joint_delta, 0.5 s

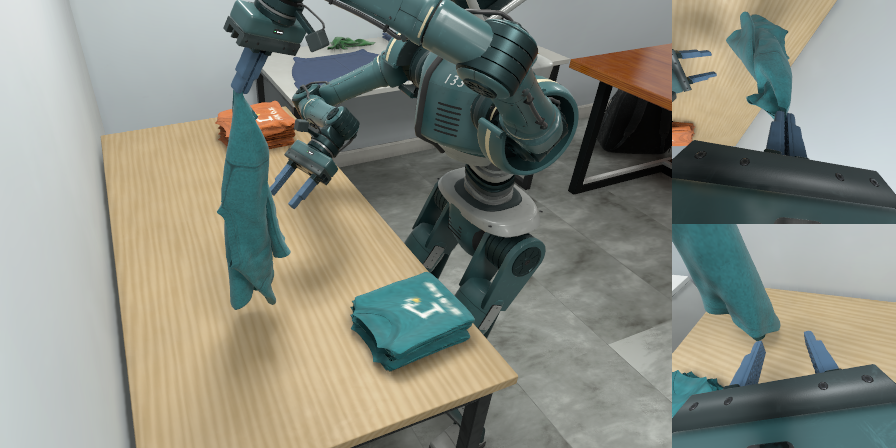R joints 58 32 -75 128 -164 80 59, 467 -19 1009, 77 31 -56, 43 -90 9, 55. L joints 134 28 -104 70 -65 82 154, 561 131 1323, 44 -20 -88, 86 39 34, 2. Torso joints 426. Base. Camera 707 940 1619, -29 -77 -57, -94 35 0

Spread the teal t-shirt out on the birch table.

R638387364467507645764500 L511475483492494483627498 B500500500
